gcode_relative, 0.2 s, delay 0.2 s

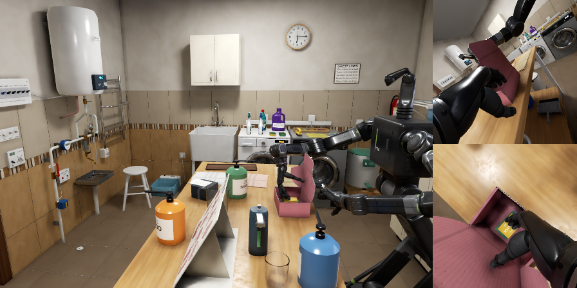R 469 -2 964, -77 20 -61, 64 26 -73, 96, tips 15 -12 123, 21 104 125, 5 100 126, -10 95 123, -28 104 102. L 343 162 958, 19 -56 -81, -26 77 -59, 66, tips 15 -6 125, 21 -87 125, 4 -87 125, -13 -87 121, -27 -88 109. Base. Camera 742 1427 1537, 9 -97 -23, -100 -9 -1

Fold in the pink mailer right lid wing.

T1 G91 G1 X-0.4 Y-0.1 Z0.2
T1 M100 (middle) -0.2 2.4 -0.6
T1 M100 (ring) -1.8 3.5 -1.2
T2 G91 G1 X-0.1 Y-1.1 Z-0.1 A0.0 B0.0 C0.0 S66.1
